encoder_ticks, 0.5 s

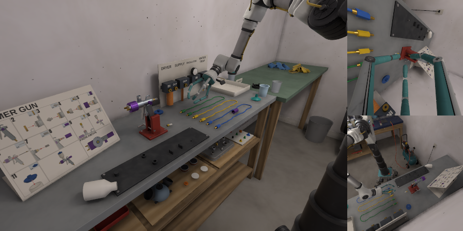R joints 23 111 -101 102 50 50 32, 297 -622 142, 75 34 -56, 60 -1 80, 33, tips 0 -23 199, 20 12 199, -20 12 200. Torso joints 502. Base. Camera 671 247 530, -26 -85 -46, -95 30 -2
2308,3316,902,3208,2622,2612,2411,33,0,-23,199,20,12,199,-20,12,200,502,0,0,2048

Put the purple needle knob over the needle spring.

2111,3444,935,3342,2631,2420,2800,33,0,-22,199,20,11,199,-20,11,199,502,0,0,2048
